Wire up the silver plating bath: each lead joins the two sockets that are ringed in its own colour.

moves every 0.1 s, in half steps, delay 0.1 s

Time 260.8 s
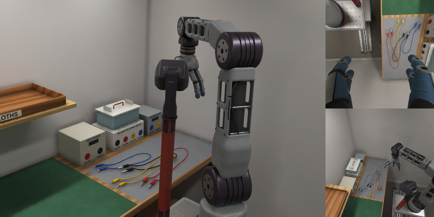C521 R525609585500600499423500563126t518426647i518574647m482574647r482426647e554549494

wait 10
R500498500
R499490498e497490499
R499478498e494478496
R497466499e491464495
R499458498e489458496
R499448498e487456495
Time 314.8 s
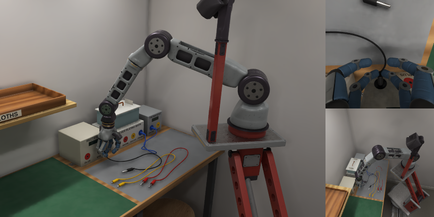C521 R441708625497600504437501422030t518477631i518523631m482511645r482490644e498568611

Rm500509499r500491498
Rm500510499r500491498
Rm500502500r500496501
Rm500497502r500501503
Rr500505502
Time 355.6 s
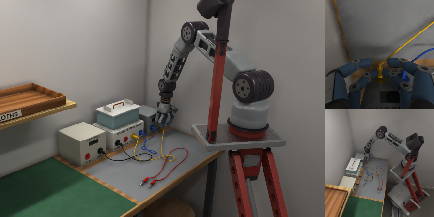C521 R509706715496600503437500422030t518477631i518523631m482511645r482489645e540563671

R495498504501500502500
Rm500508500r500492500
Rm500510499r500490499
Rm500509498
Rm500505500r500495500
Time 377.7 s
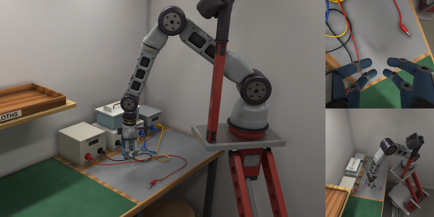C521 R476690594499600500549500413030t518477631i518523631m482515646r482485646e511539593

R576502479502428499500
R575506477502432499500
R575510475500442500500
R571512477499456498500
R558514478499474498500
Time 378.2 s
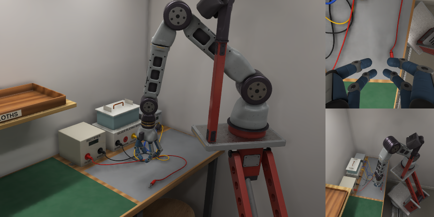C521 R493691589499600500586500448030t518477631i518523631m482515646r482485646e514535589

R542512482500488500500
R522508491
R509502496
hold
R500500500
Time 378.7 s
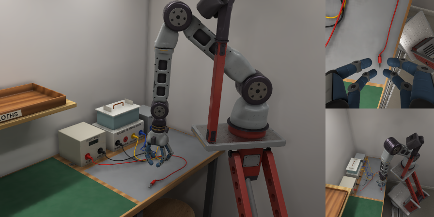C521 R501693586500600500590500456030t518477631i518523631m482515646r482485646e513536586

hold
R500504500
R500520500
R497542499499498498500
R497566499
R497580499500496500500
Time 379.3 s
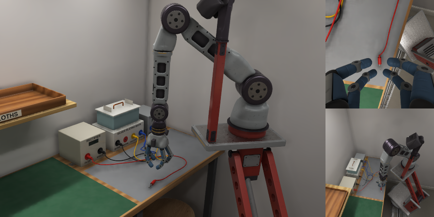C521 R501699586500600500590500456030t518477631i518523631m482515646r482485646e508543586

R500576500
R500562500
R500544500500500500500
R500532500
R502524499
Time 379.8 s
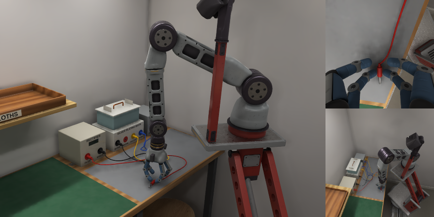C521 R501715586501600500591499458030t518477631i518523631m482515646r482485646e500558586

R502522499
R502522499m500500502r500501502
Rm500499503r500502503
Rm500495502r500505502
Rm500494502r500507502
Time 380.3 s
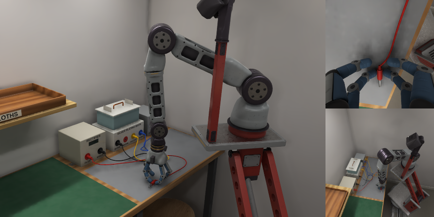C521 R501716586500600499591500458030t518477631i518523631m482515646r482485646e499558586

Rm500490500r500511500
Rm500482493r500518492
hold
hold
hold
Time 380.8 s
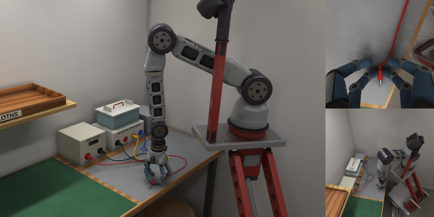C521 R501716586500600499591500458029t518478631i518523631m482514645r482489645e499558586

R497520499
hold
hold
hold
hold
R498510501
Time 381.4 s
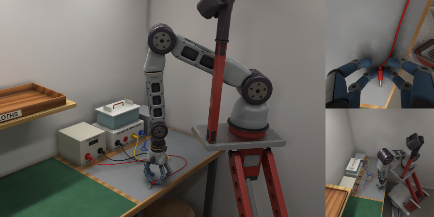C521 R501716586500600499591499458030t518477631i518523631m482514644r482489644e499558586

R498498501
R498484501
R497468504r500516493
R495442513500506500500r500517492
R495424527500516500500m500484493
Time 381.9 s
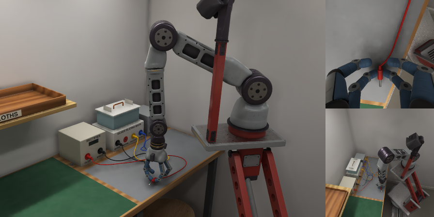C521 R500707588500600499589499455030t518477631i518523631m482513646r482489645e502552587

R493422546500532500500
R490436562502548499500m500483493
R490456571502556499500
R492470571500560500500
R491480569500562500500
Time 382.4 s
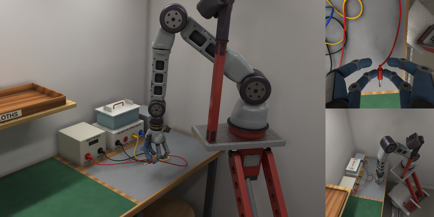C521 R498694603500600500561500421030t518477631i518523631m482513646r482488645e512538600

R492488571500562500500
R490494571500560500500
R490498571500560500500
R488502571500560500500
R485506570502560499500
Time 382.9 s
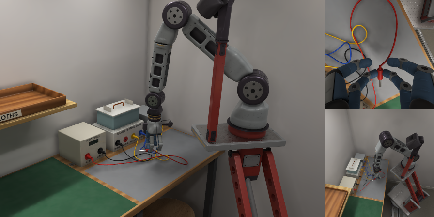C521 R496693620500600500516500401030t518477631i518523631m482513646r482488645e515538614

R480510570502560499500
R479514566500560500500
R476520565501560502500
R471524563501560502500
R464532564502558504500
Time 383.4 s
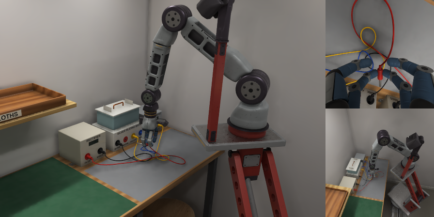C521 R490697637500600500463500407030t518477631i518523631m482513646r482488645e515544625

R459536567503552505500
R455538564505538506500
R455536558504522505500
R460530546504510503500
R469520533
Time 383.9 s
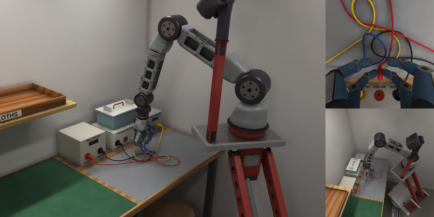C521 R479707652497600503438501422030t518477631i518523631m482513646r482488645e511555634

R482508518
hold
hold
hold
R492496506499498503500
R486494511
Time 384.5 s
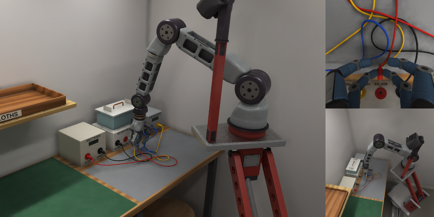C521 R476708654497600504438501422030t518477631i518523631m482513646r482488645e511557635

R483494515
R486498511
R489500510
R492500506
R494500505
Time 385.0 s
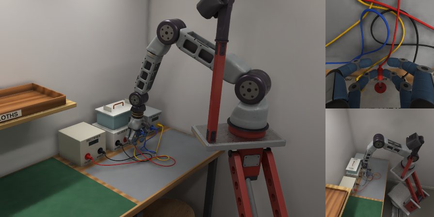C521 R473707657496600503438500421030t518477631i518523631m482513646r482488645e511558636

R492500506
R492498506
R490496507
R490498507
R489500510
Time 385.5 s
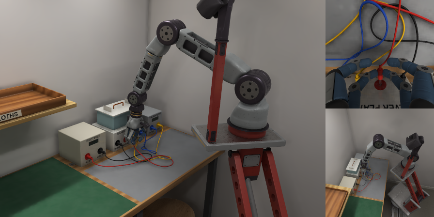C521 R470706659496600503438500421030t518477631i518523631m482513646r482488645e511559636

R489498510
R489496510
R492498506
hold
hold
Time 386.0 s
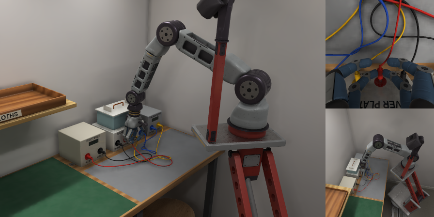C521 R469706660496600503438500421030t518477631i518523631m482513646r482489645e511560637

hold
Rm500506500r500492500
Rm500509500r500490499
Rm500511499r500491498
Rm500505500r500495500
Rm500498501r500501502
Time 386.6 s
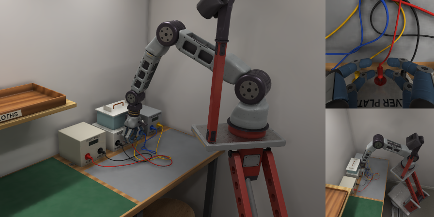C521 R468706661496600503438500421030t518477631i518523631m482522645r482480644e511560637

Rm500495501r500503503
Rm500495501r500504502
hold
hold
R511504490
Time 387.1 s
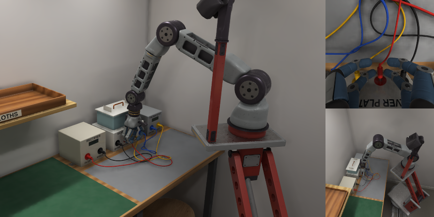C521 R468706660496600503438500421029t518478631i518523631m482517647r482483646e511560637

R523508482
R519508484
hold
hold
hold
Rm500482493r500518493
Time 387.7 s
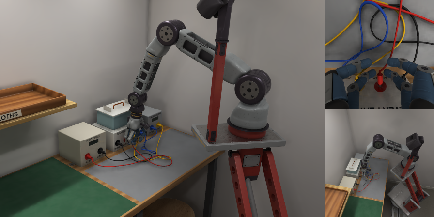C521 R471707658496600503438500421030t518477631i518523631m482516647r482484646e511559636

Rm500481492r500519492
Rm500482491r500518491
Rm500482491r500518491
hold
hold
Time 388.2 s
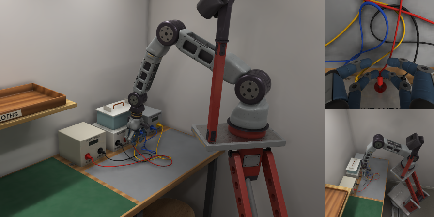C521 R472707658496600503438500421030t518477631i518523631m482509644r482491644e511559636

Rr500517491
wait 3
R500500500
R498500501
R493498503
R486496509
R482496513
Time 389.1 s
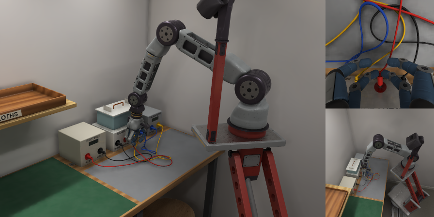C521 R471707658496600503438500421030t518477631i518523631m482509644r482491644e510559636

R479496517
R477496518
R479496517
R482496513
R486496511
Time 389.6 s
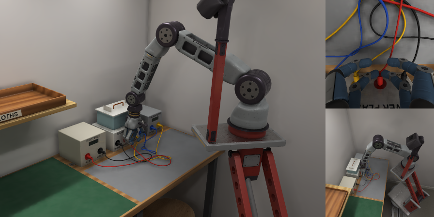C521 R469708660497600502438500421030t518477631i518523631m482509644r482491643e510561637

R490498507
R495498503
R496498502
hold
R495498504500500500500
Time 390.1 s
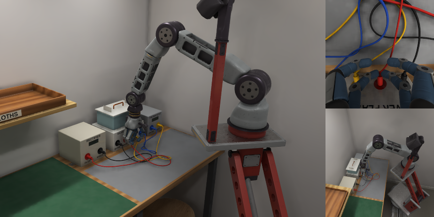C521 R469708660496600503438500421030t518477631i518523631m482509644r482491643e510561637

hold
hold
Rm500502499r500497499
Rm500509499r500491499
Rm500509498r500491498
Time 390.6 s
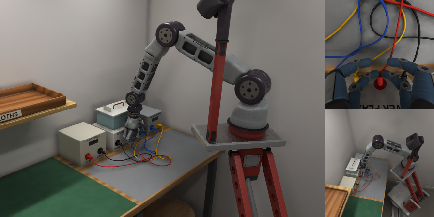C521 R469708660496600503438500421030t518477631i518523631m482514643r482487642e510561637

R496498502m500509498r500491498
Rm500504501r500497501
Rm500499503r500502503
Rm500495503r500506503
Rm500495503r500504503
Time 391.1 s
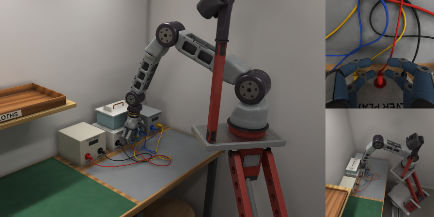C521 R469707660496600503438500421030t518477631i518523631m482518645r482484644e510561637

Rr500502502
Rr500500502
hold
hold
R506480495t500493500i500506500m500507493r500493493
R514458489t500489503i500510501m500518485r500482485
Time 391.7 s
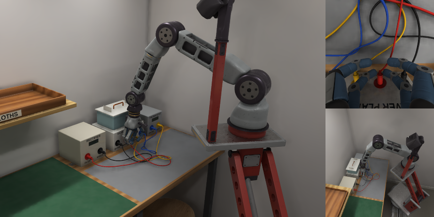C521 R469707660496600503438500421030t518477631i518523631m482515646r482485646e511560636

R527434478499500498500t500488505i500513505m500521491r500479491
R537422471497500495500t500489509i500512510m500520501r500480501
R545404465495500494500t500491511i500509512m500516510r500484510
R546396462495500494500t500491510i500511511m500513510r500487510
R543388466t500491506i500511507m500511506r500489506
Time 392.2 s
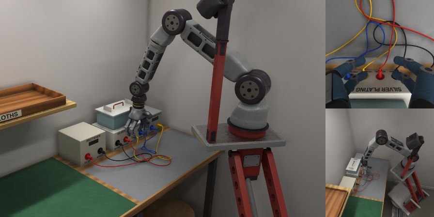C521 R477688653499600501438500421066t518459643i518541642m482542643r482458643e520539630

R533382473t500490502i500511503m500509502r500491502
R523378482
R513376489t500495500
R504378498504502503500t500498500
R497384504507502510500m500501500
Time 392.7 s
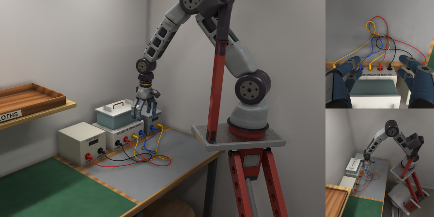C521 R484657648499600501438500421090t518447647i518553647m482552647r482448647e539518619

R490400507511500513500
R487416511511500513500
R486438509509500509500
R490456507
R492478506501500502500
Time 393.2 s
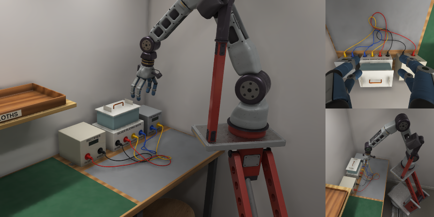C521 R481635650490599509438500422090t518447647i518553647m482553647r482447647e551509612

hold
hold
hold
hold
hold
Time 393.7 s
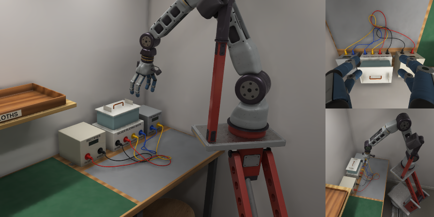C521 R480633651489599509438500422090t518447647i518553647m482553647r482447647e551509612

hold
hold
hold
hold
hold
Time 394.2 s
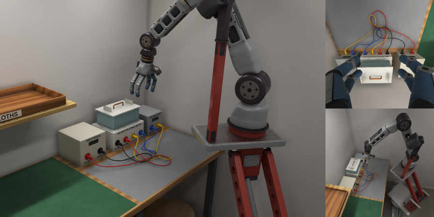C521 R480633651489599509438500422090t518447647i518553647m482553647r482447647e551509612

done
